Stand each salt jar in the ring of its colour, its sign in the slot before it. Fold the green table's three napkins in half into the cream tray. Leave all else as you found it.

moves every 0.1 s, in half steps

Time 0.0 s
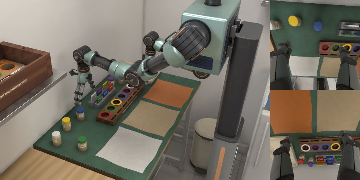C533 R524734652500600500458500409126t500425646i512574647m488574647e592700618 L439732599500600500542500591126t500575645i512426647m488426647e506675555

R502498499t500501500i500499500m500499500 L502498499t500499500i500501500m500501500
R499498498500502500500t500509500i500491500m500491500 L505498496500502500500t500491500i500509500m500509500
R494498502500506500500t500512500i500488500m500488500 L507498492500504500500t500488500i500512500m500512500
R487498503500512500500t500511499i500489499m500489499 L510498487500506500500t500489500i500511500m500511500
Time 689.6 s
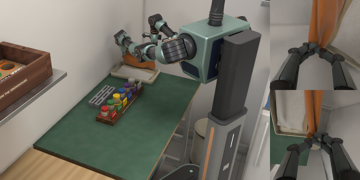C533 R535741747500600507516493598000t500497642i512507646m488504644e588706688 L488743754512574567484568428000t500507642i512496645m488494644e516691644

R499502488496508501500 L502500496504502502500
R497504487496508501500 L500500497504502502500
R499506488496508501500 L502502499505502504500
R500506490496508501500 L502502499505502504500
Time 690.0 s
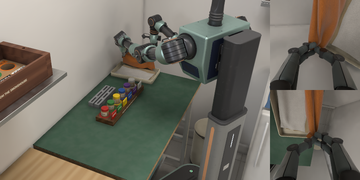C533 R534742745500600504522496597000t500497642i512507646m488504644e588706688 L487744754511572569481569431000t500507642i512496645m488494644e517692643

R500504493496506501500
R501502494 L502498496501502502500
hold
hold
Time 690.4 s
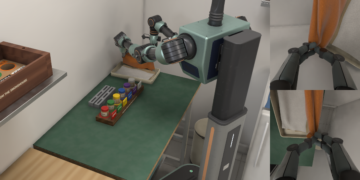C533 R534743744500600502525498597000t500497642i512507646m488504644e588706688 L488745755511571569480570432000t500507642i512496645m488494644e517693643

hold
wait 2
R502498499500500497500
R502498499498500494500
R499496498498500491500
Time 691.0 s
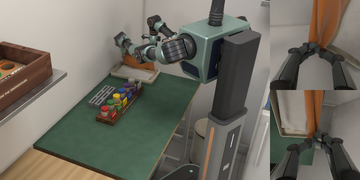C533 R534743744503600501525498597000t500497642i512507646m488504644e587705688 L488745755511571569480570432000t500507642i512496645m488494644e517693643

R499496498497500490500 L504498495501500502500
R500498497499500488500
R502496499499500488500
R500498500499500488500
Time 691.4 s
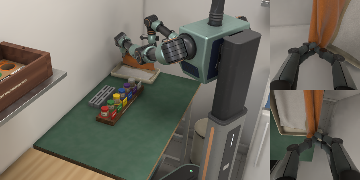C533 R534743744511599500524498597000t500497642i512507646m488504644e585701690 L488745754511571570479570432000t500507642i512496645m488494644e517694642

R500496500496502488500 L503496498501502502500
R500498500496502488500
R500496500499500488500 L502498496
R502498499499500488500
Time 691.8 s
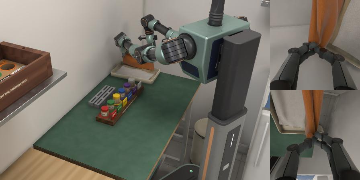C533 R533743745518598498525498597000t500497642i512507646m488504644e582694693 L488745755511571570478570432000t500507642i512496645m488494644e517693643

R502496499499500488500
R502496499498500491500
R502496499498500494500 L504496495
hold
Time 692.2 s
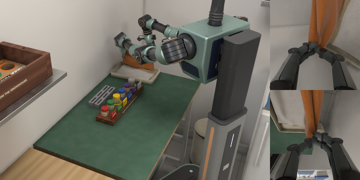C533 R533743745525597496525498597000t500497642i512507646m488504644e580687695 L488745755511571570478570432000t500507642i512496645m488494644e517694642

R505498496
hold
hold
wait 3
R504496495
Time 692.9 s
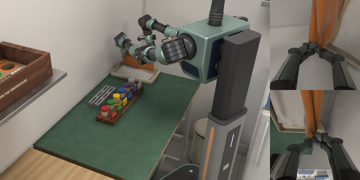C533 R533743745525597496525498597000t500497642i512507646m488504644e580687695 L488745755511571570478570432000t500507642i512496645m488494644e517694642

hold
hold
R505498496
hold
R506498498502498499500
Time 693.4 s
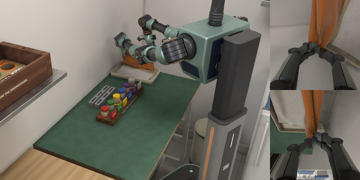C533 R533743745525597496525498597000t500497642i512507646m488504644e580688695 L488745755511571570478570432000t500507642i512496645m488494644e517694642

R507498502
R506498505502496499500 L504498495
R506498508503494498500
R508500507503492498500 L504500495
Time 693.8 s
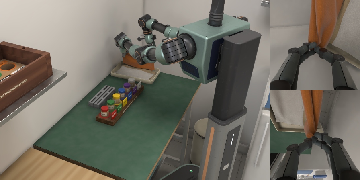C533 R534743746526596497523497597000t500497642i512507646m488504644e580687696 L488745754511571570478570432000t500507642i512496645m488494644e517694642

R506502505503492498500 L502502496
R507504502502494499500 L504504495
R504506499502496499500 L502502496502498499500
R505510496 L501504494
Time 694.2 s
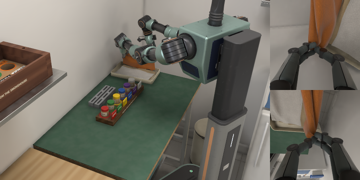C533 R535744747528596500518495598000t500496642i512506646m488504644e580687696 L488746755511570570479571432000t500507642i512496645m488494644e517694642

R504512495502498499500 L501506494
R504512495 L502506493501500502500
R504508495500502500500 L502504493
R503504490497506502500 L502504493
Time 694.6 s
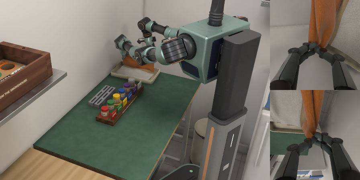C533 R534747747528596501518494598000t500496642i512506646m488504644e580687696 L488748754511570571479571433000t500507642i512496645m488494644e517695642

R501502489497506502500 L500502493
R501500484497506502500 L501502492498500501500
R499500483497506502500 L500500490
R500500480496508501500 L501500492498500501500
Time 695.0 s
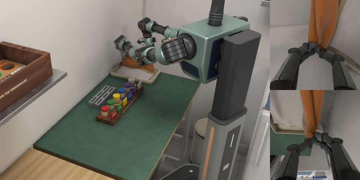C533 R534748745526596497522497597000t500496642i512506646m488504644e580687695 L487749754510571570479570432000t500507642i512496645m488494644e517695642

R501500482496508501500 L501500492497500502500
R499500483497508502500 L500500493
R501500484497506502500 L500498493498500501500
R501500484496506501500 L500500490498500501500
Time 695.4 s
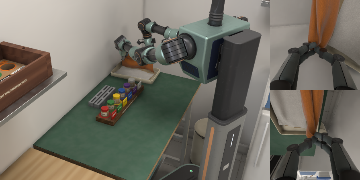C533 R533748742525597493527500596000t500497642i512507646m488504644e580688695 L487750753510572569478569431000t500507642i512496645m488494644e517695642

R501500484496506501500
R499500486496508501500 L501500492498502501500
R501500484495508504500 L501500492497502502500
R500498487497506502500 L500498490
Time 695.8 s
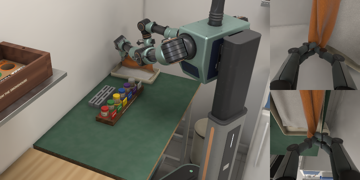C533 R532749740524596488532503595000t500497642i512507646m488504644e580687695 L486751752509573568477568430000t500507642i512496645m488494644e517695641

R503500488497504502500 L501498492
R503496490497504500500
hold
hold
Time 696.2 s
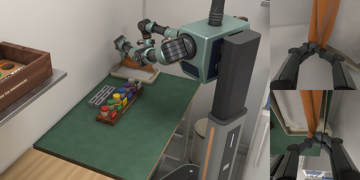C533 R531749738523596486535505594000t500497642i512507646m488504644e580687696 L486751751509573567476567430000t500507642i512496645m488494644e517696641

hold
hold
hold
R504500495 L502496493498502501500
R501502492500500503500 L500498490497502502500
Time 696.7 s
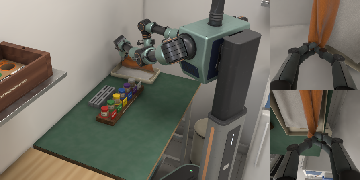C533 R531749738523596486535505594000t500497642i512507646m488504644e580687696 L486751751509574567476567430000t500507642i512496645m488494644e517696641

R501502489498500504500 L499498488497502502500
R500504487495502504500 L499500486497502502500
R500506487495502504500 L499502486495502504500
R500506487495502504500 L499502486495500504500
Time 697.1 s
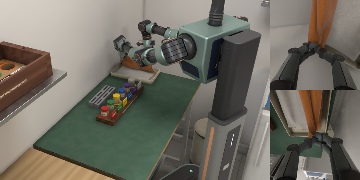C533 R530751736520597483535509593000t500497642i512507646m488504644e580688695 L485752749508576564473564428000t500507642i512496645m488494644e517697641

R502508486495502504500 L500502487494500502500
R501506489498502504500 L500502487496502501500
R500506487498502504500 L499502488497502502500
R500508487497502502500 L499504488
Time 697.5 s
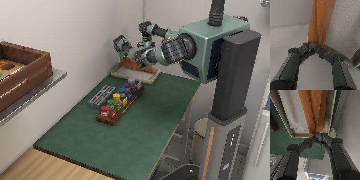C533 R530753734517597480537512592000t500497642i512507646m488504644e581691694 L485753747508578562472561426000t500507642i512496645m488494644e517697640

R501508489497502502500 L500506490498500501500
R503508490497502502500 L500504490497500500500
R501508489497502502500 L499506488
R500508490497502502500 L499506488498500501500
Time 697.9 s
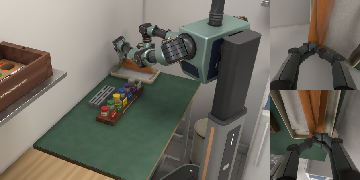C533 R529755733516596478538515591000t500497642i512507646m488504644e581692694 L484755746508579561472560425000t500507642i512496645m488494644e517698640

R501508489497502502500 L500508487497500502500
R501508489498500504500 L501506489
R501508489498500504500 L501506489496500501500
R501510489495500504500 L499506488
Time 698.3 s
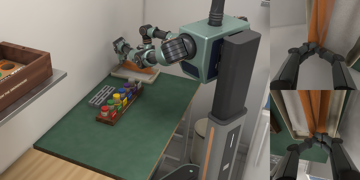C533 R529757731513596476538518591000t500497642i512507646m488504644e582693694 L484757744507581559471558424000t500507642i512496645m488494644e517699639

R500508490495502504500 L499506488497500502500
R500508490 L499510488
R501508489498500504500 L500508490497500500500
R501508489498500504500 L500508490497500500500
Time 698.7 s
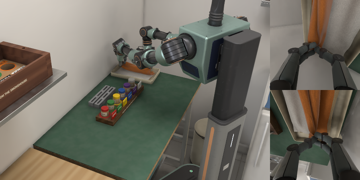C533 R528759730511596474538520590000t500497642i512507646m488504644e582694694 L483759743507581558471557423000t500506642i512496645m488494644e517699639

R503506490 L500504490
R502504493498502501500 L503504490498500501500
R502500493498500501500 L502500493
hold
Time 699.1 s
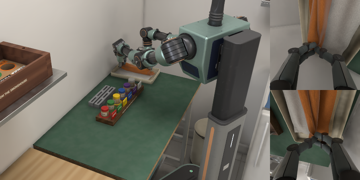C533 R528761729510596473538522590000t500497642i512507646m488504644e583695693 L483760742506582557471556422000t500506642i512496645m488494644e517699639

hold
hold
R502498496498500501500 L502498496498500501500
R504500495 L501500494
R502502493497500502500 L501502492497498502500
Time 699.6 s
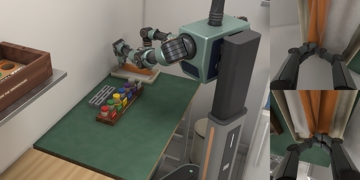C533 R528761729510595472538523590000t500497642i512507646m488504644e583694694 L482761742506583556471555422000t500506642i512496645m488494644e516699639

R503506490 L499504488495498504500
R500504490498500504500 L500502490
R501504489498498504500 L500502490497498502500
R501504489495498504500 L499504488495498504500
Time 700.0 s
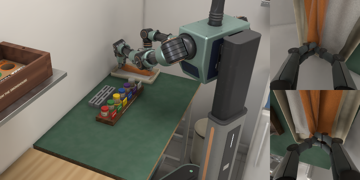C533 R527763727507595470536526590000t500497642i512507646m488504644e583696693 L482762740503585553471552420000t500506642i512496645m488494644e517700639

R500504490 L500504490495498504500
R501504492497500502500 L499504488
R500504490496500505500 L500504490496500501500
R501504489 L499504488494500502500
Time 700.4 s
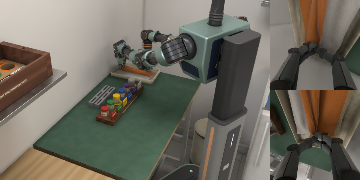C533 R526764725505594467536529589000t500497642i512507646m488504644e583696693 L481764738502586551470549418000t500506642i512496645m488494644e517700639

R501502489497500502500 L500502490
R501504489497500502500 L500504487496500501500
R501504489497500502500 L499502488496500501500
R501506489497500502500 L500502490494498502500
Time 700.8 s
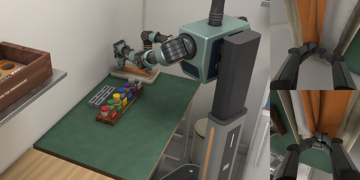C533 R526765724504594465535531588000t500497642i512507646m488504644e584697693 L480765737501588548470546416000t500506642i512496645m488494644e517699639

R501504489497500502500 L501504489
R501502492498502504500 L500502490496500501500
R502502493 L500502490
R504500495498500501500
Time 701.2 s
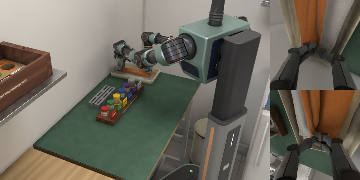C533 R525767723502593464535533587000t500497642i512507646m488504644e584698692 L480766736500589545470543415000t500506642i512496645m488494644e517698640

hold
hold
hold
hold
R504496495500502503500t500511494i500488494m500491495 L502496496498500501500t500488494i500511494m500510496
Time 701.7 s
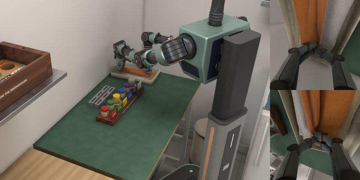C533 R525767723502593463535534587000t500497642i512507646m488504644e584697693 L480767736500589545470543415000t500506642i512496645m488494644e517698639

R502496493498502504500t500500499i500498498m500501499 L502496496495502504500t500498499i500501498m500501499
R503494490496502505500t500488503i500508501m500511502 L502496493495502504500t500509503i500490501m500491502
R503492490496502505500t500484504i500511501m500514502 L501496492495502504500t500513503i500487501m500489502
R501494489496504505500t500484504i500511502m500512502 L501498489495502504500t500513503i500486501m500489502
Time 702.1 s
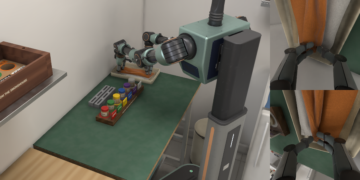C533 R525766721498592461535537586012t500485645i512514646m488514646e586701691 L480767735499591542468539414013t500516645i512486646m488486646e517697640

R500494490496504505500t500492502m500506501 L501494492495502504500t500506501i500493501m500494501
R500496487496502505500t500498500 L501496489495502504500
R499494486496502505500i500501500 L500496487494502505500
R498496481496502505500 L500498487494502505500
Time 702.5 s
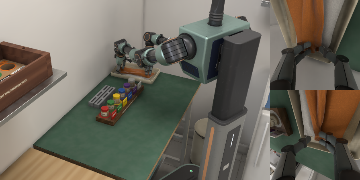C533 R525765720494591459535540585020t500481645i512518647m488518647e587704690 L479767734497592539466536413021t500519645i512482647m488482646e517697641

R497496482496502505500 L500496487495502504500
R495498481496502505500 L500496487495502504500
R497498482496504505500 L500498487495502504500
R497498482496502505500 L499494488495502504500
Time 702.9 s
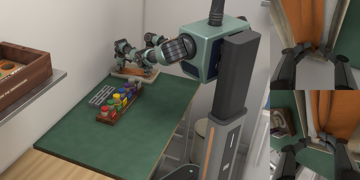C533 R523765716489590457536544583020t500481645i512518647m488518647e588707687 L478767732495593535464531412021t500519645i512482647m488482646e518697641

R497498482495500504500 L499492488494502502500
R497498482494500502500 L499492488494500502500
R497498482491502502500 L499492488496500501500
R497496482492500503500 L501492489496500501500
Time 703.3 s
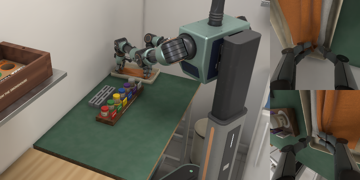C533 R522765713488587452535549580020t500481645i512518647m488518647e588707687 L478766730494595532463527411021t500519645i512482647m488482646e517697641

R496494485492500503500 L500490490494500502500
R497492487494500502500 L501486492494500502500
R500488490494502502500 L501486492494500502500
R501484492496502505500 L501482492496500501500
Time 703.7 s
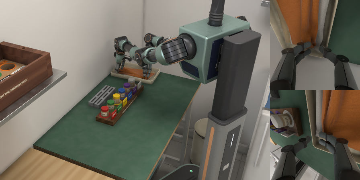C533 R521764711486585449534553578020t500481645i512518647m488518647e588707687 L477764729493596528463523410021t500519645i512482647m488482646e517696641

R501478494498504507500 L502476493497500500500
R504472495499504508500 L504470495496500498500
R505466496500504507500 L503464498
R504462499500504507500 L502460499
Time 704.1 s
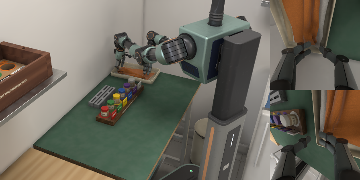C533 R521758710480584449534554577020t500481645i512518647m488518647e590711684 L477758729493596526463522410021t500519645i512482647m488482646e517695642

R504460502500502507500 L503460500499500498500
R505462506499502508500 L504462502496500498500
R505466506499504508500 L505462504
R506472505500504507500 L506468505497500500500
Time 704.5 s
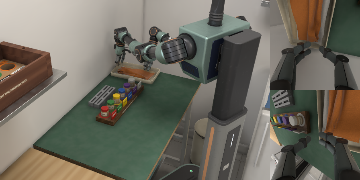C533 R521751712474582450532556576020t500481645i512518647m488518647e592713684 L478751730494597524463520409021t500519645i512482647m488482646e517691644

R508476504499504506500 L505476504497500500500
R504484502 L503484500
R503494500500500503500
R500498497
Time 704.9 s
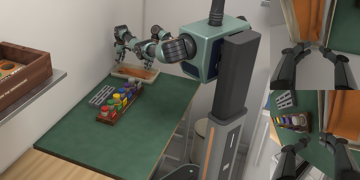C533 R522749712471582450532557575020t500481645i512518647m488518647e593714684 L478748731494597523463519409021t500519645i512482647m488482646e516688645

R500498497500500500500
hold
L502496496t500504500i500496500m500495500
R502498499 L502490493500498500500t500513500i500487500m500487500
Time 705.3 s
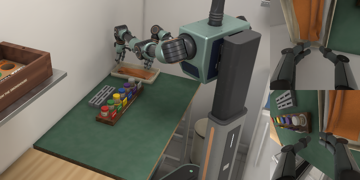C533 R522749712471582450532557575020t500481645i512518647m488518647e593714684 L478748731494597523463519409025t500521645i512480647m488479646e516688645

L501484489499496498500t500519500i500481500m500481500
L499476483496492498500
L496468478496488498500
L494460472495484496500
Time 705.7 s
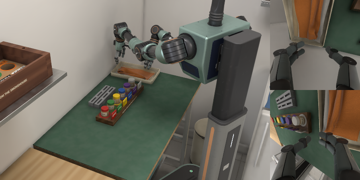C533 R522749712471582450532557575020t500481645i512518647m488518647e593714684 L477743728494598520469518406058t500538645i512463647m488463646e517690644

L493458465493482498500
L491458462493482498500
L492462460496482498500
L490466460497480500500
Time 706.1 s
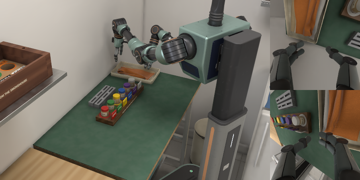C533 R522749712471582450532557575020t500481645i512518647m488518647e593714684 L475735720494599516482515403060t500539645i512462647m488462646e517693643

L490468457500480503500
L490470454500480503500
L489470453501480502500
L486472453501480504500
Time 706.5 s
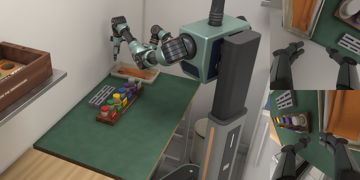C533 R522749712471582450532557575020t500481645i512518647m488518647e593714684 L473730713490598515495515401060t500539645i512462647m488462646e518699639

L486476453501480504500
L488478451500478503500
L487480450500478503500
L489484450503480508500
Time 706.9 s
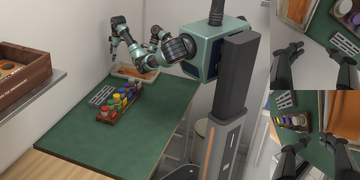C533 R522749712471582450532557575020t500481645i512518647m488518647e593714684 L469725702485598514511516402060t500539645i512462647m488462646e518705636

L489484450509480511500
L491486449510478513500
L491486446508478514500
L493490448508478514500
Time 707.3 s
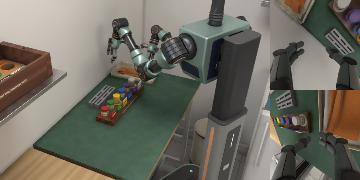C533 R522749712471582450532557575020t500481645i512518647m488518647e593714684 L466723691473595518524524406060t500539645i512462647m488462646e521712630

L491490449508478514500
L492492453507480512500
L493494458506484511500
L496498468504488509500
